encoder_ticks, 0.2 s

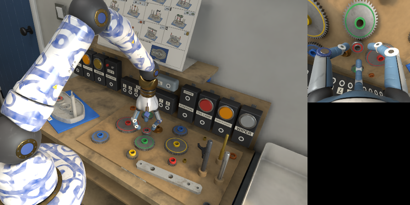R joints 3 40 -4 100 4 40 -102, 541 -46 61, 1 0 -100, -5 100 0, 51, tips 0 -34 147, 29 17 147, -29 17 147. Torso joints 581. Base. Camera -122 -467 685, 72 43 -55, 54 -84 7
2078,2503,2005,3182,2093,2504,891,51,0,-34,147,29,17,147,-29,17,147,581,0,0,2048

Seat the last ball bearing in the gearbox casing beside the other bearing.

2080,2525,2007,3174,2093,2490,891,52,0,-35,147,29,17,147,-29,17,147,581,0,0,2048
